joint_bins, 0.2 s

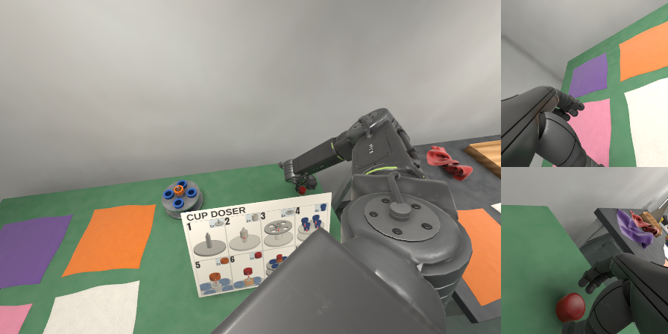R joints 68 68 -124 84 -130 62 -33, 349 -550 883, 0 0 -100, -20 -98 0, 45, tips 13 11 104, 20 68 105, 6 68 105, -8 34 55, -18 33 50. L joints 41 110 -70 127 59 -28 42, 369 432 1110, 0 0 -100, -100 0 0, 81, tips 13 10 103, 18 -89 104, 3 -90 105, -11 -90 102, -24 -88 86. Torso joints 909. Base. Head -40 48. Camera 113 -51 1577, 51 -43 -74, -64 -77 0

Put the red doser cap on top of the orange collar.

124 123 128 121 130 124 129 145 128 128 128 128 128 128 128 128 128 128 128 128 128 128 128 128 128 128 128 128 128 128 255 128 128 128 128 128 128 128 128 128 128 128 128 128 128 128 128 128 128 128 128 128
